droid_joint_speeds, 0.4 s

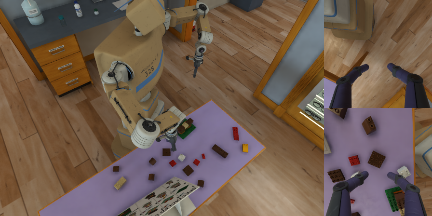R joints 91 40 -115 116 -67 -11 28, 320 -271 797, 0 1 -100, -72 70 0, 44, tips 0 -31 146, 0 30 147. L joints 86 59 -107 125 -74 -14 71, 280 344 807, 0 0 -100, -13 99 -1, 43, tips 0 31 146, 0 -29 147. Torso joints 483. Base. Camera 464 -783 1861, -22 56 -80, 92 39 2

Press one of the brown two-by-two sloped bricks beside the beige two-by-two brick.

[-0.01, 0.90, -0.05, -0.10, 0.08, 0.01, -0.32, 0.65, 0.000, 0.000, 0.000, 0.000, 0.000, 0.000, 0.00, 0.00, 0.00, 0.00, 0.00, 0.00, 0.00, 0.65, 0.000, 0.000, 0.000, 0.000, 0.000, 0.000, 0.000, 0.000, 0.000, 0.000]
